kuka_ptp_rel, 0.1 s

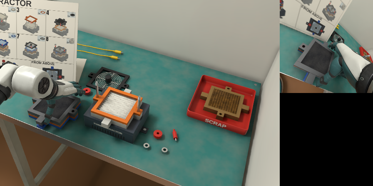R joints -9 10 106 7 -60 4, 400 -277 31, 0 0 -100, 100 -1 0, 96, tips 15 -27 114, 21 120 116, 4 120 116, -12 121 113, -28 117 92. Torso joints 451. Base. Camera -126 -735 733, 68 25 -69, 39 -92 6

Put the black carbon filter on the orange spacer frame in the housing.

PTP_REL {A1 0.01, A2 -0.05, A3 -0.25, A4 -0.03, A5 0.24, A6 -0.05}
SET_thumb({thumb_x 0.0, thumb_y 1.5, thumb_z 1.0})
SET_index({index_x 0.0, index_y -3.5, index_z 2.0})
SET_middle({middle_x 0.0, middle_y -2.5, middle_z 2.0})
SET_ring({ring_x -0.1, ring_y -3.8, ring_z 2.6})
SET_little({little_x 0.0, little_y -2.5, little_z 2.5})
